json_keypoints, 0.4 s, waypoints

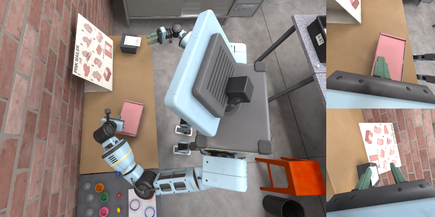R 448 -551 131, 88 47 -6, 7 -1 100, 53. L 540 26 149, -5 -58 -81, -100 8 1, 0. Base. Camera 309 223 1092, -2 -29 -96, -99 -12 6
{"right": {"points": [342.8, -608.3, 138.2, 445.7, -551.0, 94.9, 450.9, -551.9, 167.8]}, "left": {"points": [546.0, 95.5, 247.0, 530.0, 26.9, 149.4, 549.9, 25.3, 149.3]}, "base": [0.0, 0.0, 0.000]}

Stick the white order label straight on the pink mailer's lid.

{"right": {"points": [365.9, -621.3, 104.0, 472.0, -566.4, 65.9, 472.9, -566.0, 139.0]}, "left": {"points": [546.2, 95.4, 246.9, 530.1, 26.8, 149.3, 550.0, 25.3, 149.2]}, "base": [-0.1, 0.0, 0.000]}
